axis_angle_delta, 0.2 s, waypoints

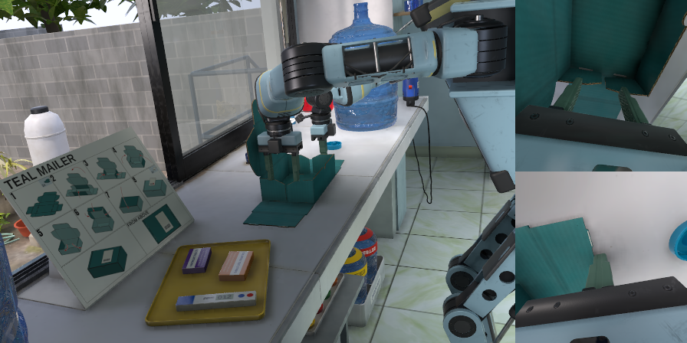R 533 -256 12, 0 -3 -100, 0 -100 3, 0. L 536 134 80, -1 1 -100, -100 4 1, 64. Base. Camera 61 1328 524, 40 -86 -31, -92 -38 -11

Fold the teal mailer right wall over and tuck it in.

right position: 0.1 0.4 -0.3; rotation: 0.98 0.05 0.19 0.5; gripper: 0.0
left position: 0.0 0.1 -0.8; rotation: -0.05 1.00 -0.06 0.8; gripper: 6.5
base: 0.0 0.0 0.0
